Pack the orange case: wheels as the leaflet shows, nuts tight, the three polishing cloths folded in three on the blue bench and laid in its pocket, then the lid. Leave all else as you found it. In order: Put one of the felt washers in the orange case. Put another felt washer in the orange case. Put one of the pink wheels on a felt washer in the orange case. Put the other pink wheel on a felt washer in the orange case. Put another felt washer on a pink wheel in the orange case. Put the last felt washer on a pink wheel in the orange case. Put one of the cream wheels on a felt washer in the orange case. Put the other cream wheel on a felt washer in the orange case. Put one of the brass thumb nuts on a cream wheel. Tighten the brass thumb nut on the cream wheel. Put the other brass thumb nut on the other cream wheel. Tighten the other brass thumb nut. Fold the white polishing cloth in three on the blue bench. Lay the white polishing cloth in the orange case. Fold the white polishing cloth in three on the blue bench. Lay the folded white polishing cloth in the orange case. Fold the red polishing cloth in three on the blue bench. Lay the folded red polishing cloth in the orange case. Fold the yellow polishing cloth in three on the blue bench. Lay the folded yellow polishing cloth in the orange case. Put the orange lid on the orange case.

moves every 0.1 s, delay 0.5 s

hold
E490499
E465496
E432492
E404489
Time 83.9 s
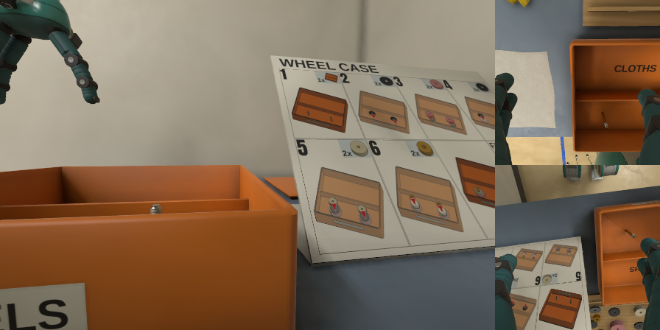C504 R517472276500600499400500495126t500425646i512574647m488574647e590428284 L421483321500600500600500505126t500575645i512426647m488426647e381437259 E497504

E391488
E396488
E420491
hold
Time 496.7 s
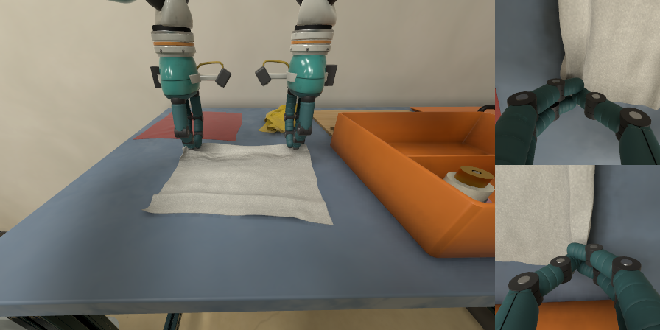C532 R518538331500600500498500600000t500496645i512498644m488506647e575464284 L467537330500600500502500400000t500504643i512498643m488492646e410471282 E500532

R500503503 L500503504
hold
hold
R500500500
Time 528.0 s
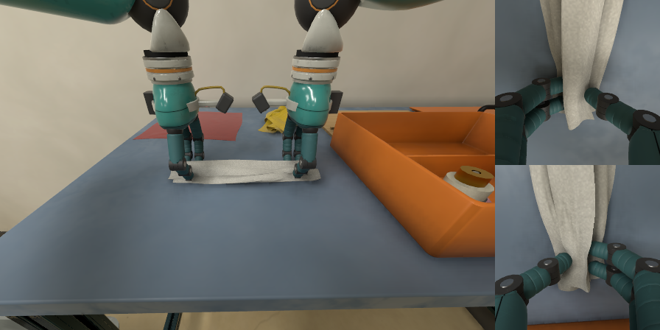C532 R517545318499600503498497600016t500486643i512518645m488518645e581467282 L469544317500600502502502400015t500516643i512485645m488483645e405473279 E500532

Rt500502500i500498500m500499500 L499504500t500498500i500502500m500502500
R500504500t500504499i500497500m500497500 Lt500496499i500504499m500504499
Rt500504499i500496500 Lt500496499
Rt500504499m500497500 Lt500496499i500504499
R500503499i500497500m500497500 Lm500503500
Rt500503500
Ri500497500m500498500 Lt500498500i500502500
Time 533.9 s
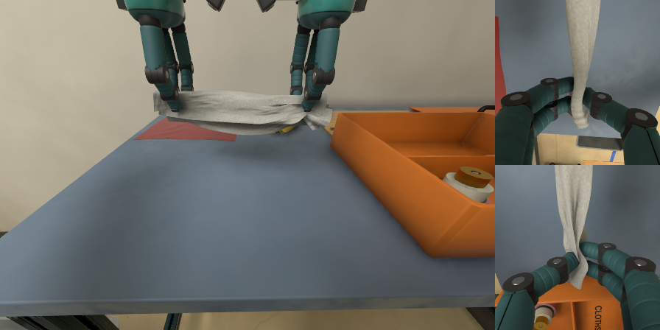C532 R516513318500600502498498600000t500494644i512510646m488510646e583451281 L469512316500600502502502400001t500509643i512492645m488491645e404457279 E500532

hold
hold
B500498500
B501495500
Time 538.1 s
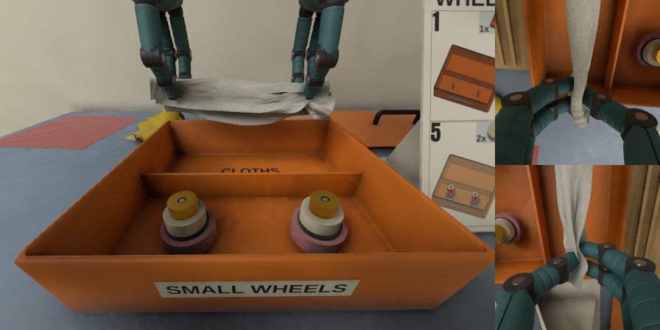C532 R522515320500600502498498600000t500494644i512510646m488510646e588454283 L474514319500600502503502400001t500509643i512492645m488491645e409460281 E500532

R500501500 L500501500
R501503501 L501503501
R501506501 L501506502
R501507502 L501507502
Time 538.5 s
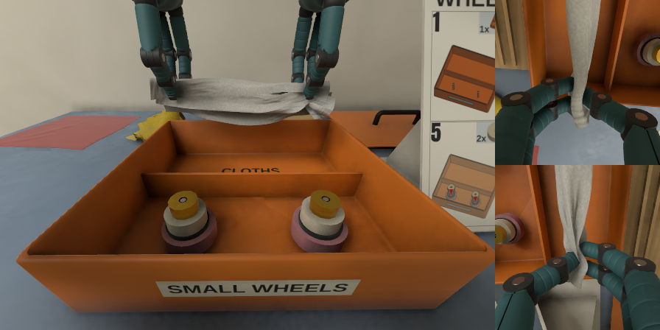C532 R522515320500600502497498600000t500494644i512510646m488510646e588454283 L474514319500600502503502400001t500509643i512492645m488491645e409460281 E500532

R502509502 L501508502
R502510502500501500500 L502510503500501500500
R502512502 L503512504
R502513503 L502513504
R502514503 L502514503
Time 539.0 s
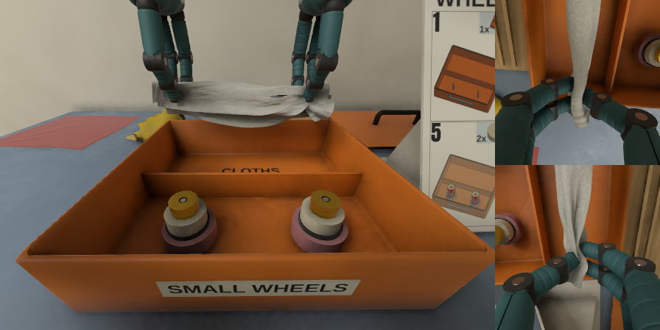C532 R522517320500600502497498600000t500494644i512510646m488510646e588456283 L475516319500600502503502400001t500509643i512492645m488491645e410461281 E500532

R502515502 L502515502
R502515502 L501515502
R501514502 L501514502
R501514501 L501514502
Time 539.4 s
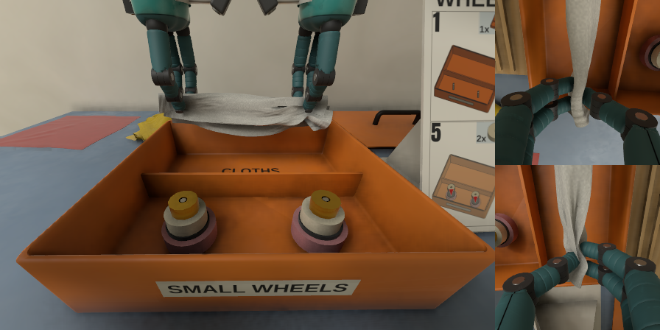C532 R523520321500600502498498600000t500494644i512510646m488510646e588457283 L475520320500600502502502400001t500509643i512492645m488491645e411463282 E500532

R501514501 L500515501
R501515502 L500515501
R501515501 L501514500
R501514499 L501514499
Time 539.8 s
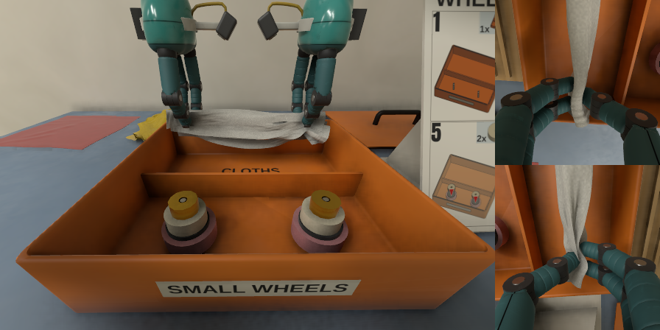C532 R524528322500600502498498600000t500494644i512510646m488510646e588462284 L476527322500600502502502400001t500509643i512492645m488491645e412467283 E500532

R500513497 L500514497
R500513495 L500513495
R500512494e500502500 L500512495
R500511496 L500512496
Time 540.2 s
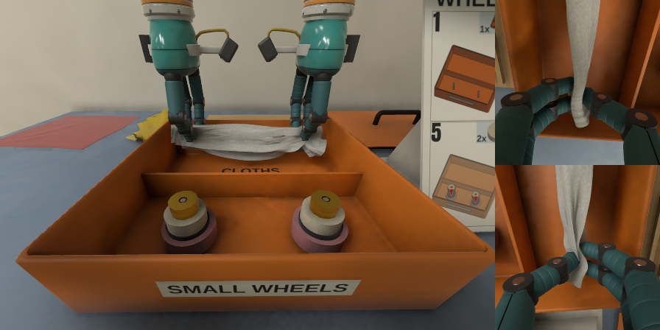C532 R524534323500600502498498600000t500494644i512510646m488510646e588466284 L476533322500600502502502400001t500509643i512492645m488491645e413471283 E500532

R500510498 L500511497
R500510498 L500509498
R500508499 L500507500
R500506500 L500505500
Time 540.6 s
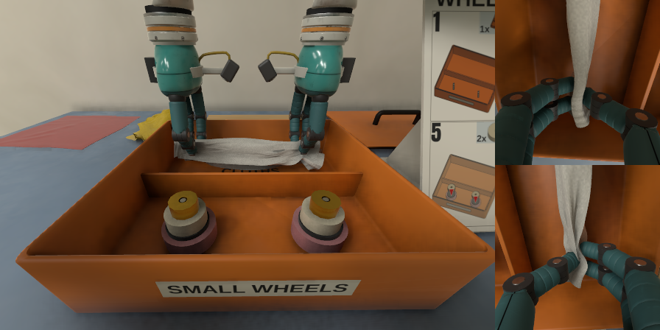C532 R524540321500600502498498600000t500494644i512510646m488510646e589468284 L477539321500600502502502400001t500509643i512492645m488491645e412474282 E500532

R500504501 L500504501
hold
hold
hold
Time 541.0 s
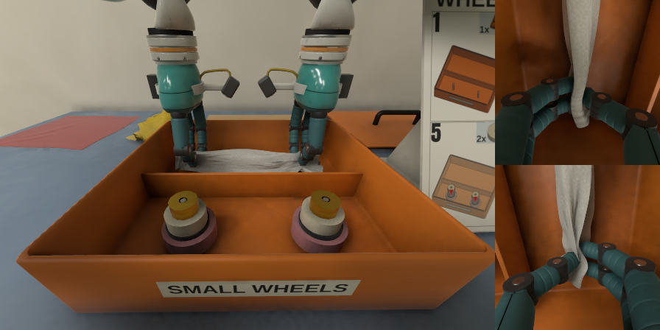C532 R524544320500600502498498600000t500494644i512510646m488510646e589469284 L477543320500600502502502400001t500509643i512492645m488491645e412476282 E500532

R500502500 L499502500
R500504500 L499504500
R501505500 L500504500
L500504500
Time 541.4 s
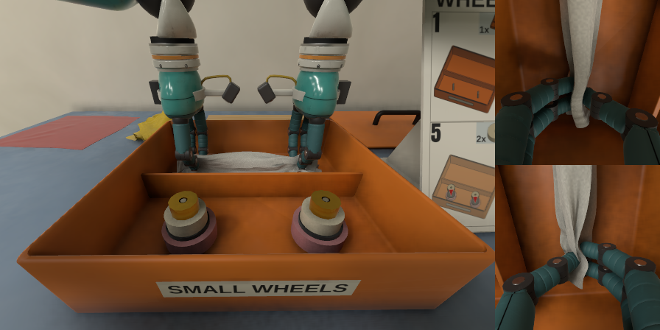C532 R524546320500600502498498600000t500494644i512510646m488510646e588470284 L477545320500600502502502400001t500509643i512492645m488491645e412477282 E500532

R501503500
R501503500499501499500 Li500506498
L499503501
hold
R501503500500500500500 Lt500490496
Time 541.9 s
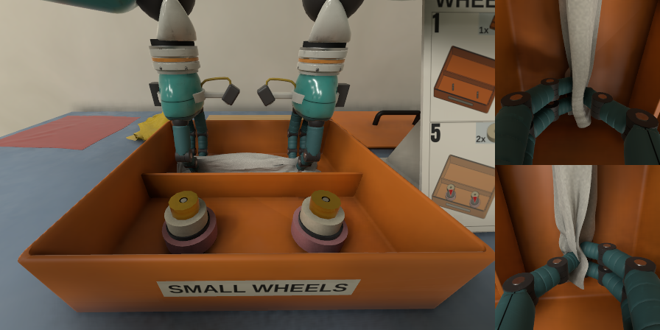C532 R524547320499600502498498600000t500494644i512510646m488510646e588471284 L477546320500600502502502400001t500510644i512493645m488492644e412477282 E500532

hold
hold
hold
R501502500t500506497i500494498m500494498 L500501502t500492497i500503499m500503499
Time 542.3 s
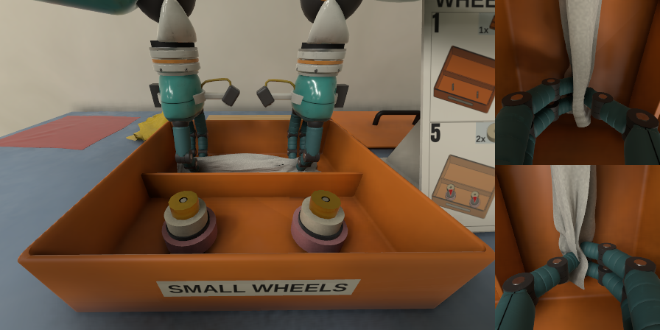C532 R524547321500600502499498600000t500494644i512510646m488511646e588471284 L477546320500600502502502400001t500511644i512494644m488492645e412477282 E500532

R501501500t500496500i500503500m500502500 L500500502t500501500i500494501m500495501
Rt500484502i500512501m500511501 L500500501t500512501i500485502m500486502
R501501500t500480502i500515501m500514501 Lt500515502i500482503m500484502
R501500500t500480502i500515501m500514501 Lt500514501i500482502m500485501
Rt500486500i500508500m500508500 Li500489501m500492500
Rt500491500i500503500m500503500 Lt500503500i500496500m500497500
Rt500499500
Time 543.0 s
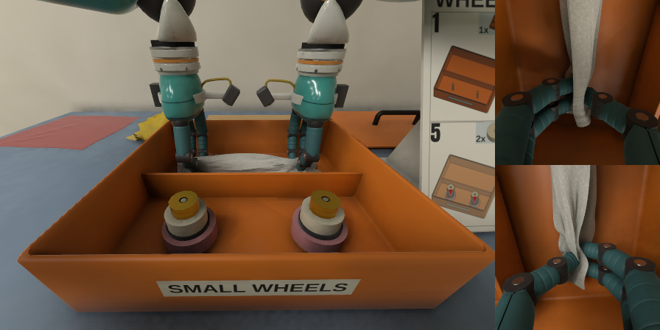C532 R524547321500600502499498600001t500493644i512511645m488511646e588471284 L477546320500600502502502400003t500511644i512492644m488490645e412477282 E500532

Rt500503500i500499500 Li500501500
Rt500505500
Li500501500
hold
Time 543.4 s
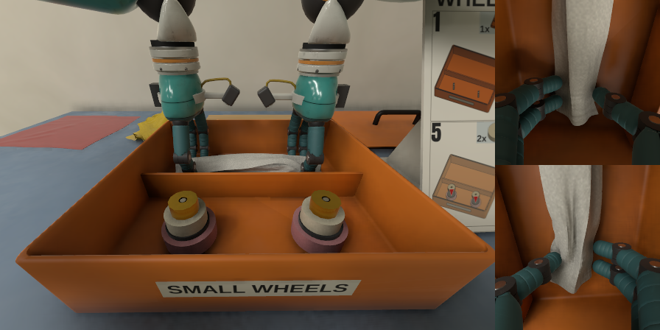C532 R524547320500600502499498600037t500471646i512526646m488525647e588471284 L477546320500600502502502400035t500526645i512474647m488475646e412477282 E500532

hold
hold
hold
R500499500t500497500i500503500m500502500 L500499500t500503500i500497500m500497500
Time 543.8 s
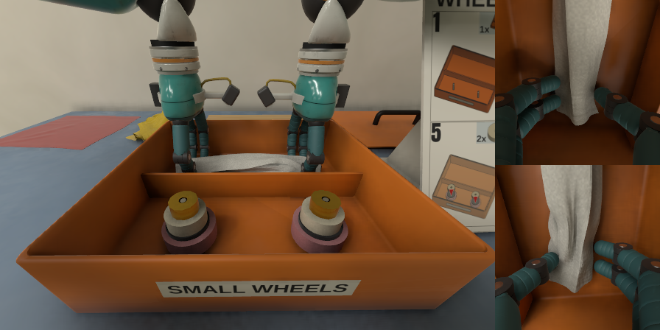C532 R524547320500600502499498600036t500472646i512525646m488526647e588471284 L477546320500600502502502400035t500527645i512474647m488475646e412477282 E500532

R500498500 L500498500
R500496500 L500496500t500502500i500498500
R500494500 L500494500m500499500
R500492500m500501500 L500492500
R500490499 L500491500
R500490499 L500490500
R500490500 L500490500
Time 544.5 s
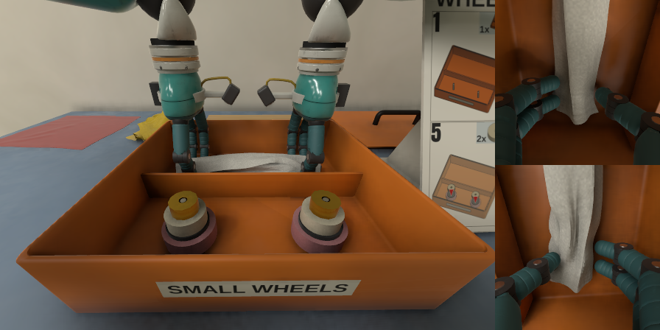C532 R524547320500600502499498600037t500472646i512527646m488527647e588471284 L477545320500600502502502400038t500528645i512473647m488473647e412477282 E500532

R500492500 L500492500
R500493500 L500493500
R500495500 L500495500
L500497500
